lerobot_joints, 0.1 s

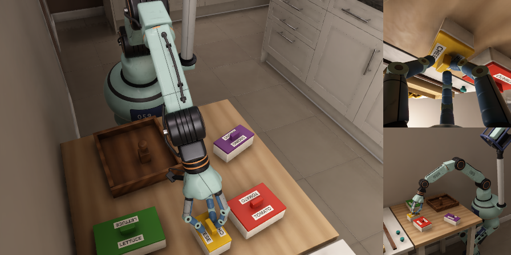R joints -2 34 73 12 37 -109, 683 62 72, 41 15 -90, -25 97 5, 24, tips 0 -32 147, 12 7 147, -12 7 147. Torso joints 147. Base. Camera 1048 -93 744, -71 20 -68, 27 96 0
{"j1.pos": -2.4, "j2.pos": 34.0, "j3.pos": 72.6, "j4.pos": 11.7, "j5.pos": 37.4, "j6.pos": -109.1, "grip.pos": 17, "thumb_x.pos": 0.0, "thumb_y.pos": -31.9, "thumb_z.pos": 146.7, "index_x.pos": 11.9, "index_y.pos": 6.9, "index_z.pos": 146.9, "middle_x.pos": -11.9, "middle_y.pos": 6.9, "middle_z.pos": 146.9, "t1.pos": 146.6, "forward.pos": 0.0, "left.pos": 0.0, "turn_left.pos": 0.0}

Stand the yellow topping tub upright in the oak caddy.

{"j1.pos": -2.4, "j2.pos": 34.0, "j3.pos": 72.7, "j4.pos": 11.6, "j5.pos": 37.4, "j6.pos": -109.1, "grip.pos": 15, "thumb_x.pos": 0.0, "thumb_y.pos": -29.5, "thumb_z.pos": 146.7, "index_x.pos": 9.3, "index_y.pos": 5.3, "index_z.pos": 146.9, "middle_x.pos": -9.3, "middle_y.pos": 5.3, "middle_z.pos": 146.9, "t1.pos": 146.6, "forward.pos": 0.1, "left.pos": 0.0, "turn_left.pos": 0.0}
